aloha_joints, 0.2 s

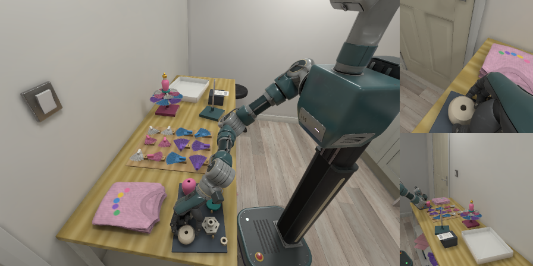R joints 46 6 -72 89 12 -68 91, 538 205 34, 4 45 -89, 100 -9 0, 32, tips 15 14 124, 13 77 125, 6 44 71, -10 40 63, -21 40 57. Torso joints 703. Base. Camera 534 480 634, -9 -80 -60, -99 10 2
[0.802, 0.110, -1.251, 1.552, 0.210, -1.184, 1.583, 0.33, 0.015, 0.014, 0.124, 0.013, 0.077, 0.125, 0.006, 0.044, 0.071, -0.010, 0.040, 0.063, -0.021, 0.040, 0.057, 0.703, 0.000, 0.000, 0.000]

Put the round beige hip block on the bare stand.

[0.846, 0.150, -1.232, 1.640, 0.267, -1.252, 1.575, 0.18, 0.016, 0.044, 0.117, 0.018, 0.049, 0.118, 0.006, 0.044, 0.068, -0.010, 0.040, 0.061, -0.021, 0.040, 0.055, 0.704, 0.000, 0.000, 0.000]
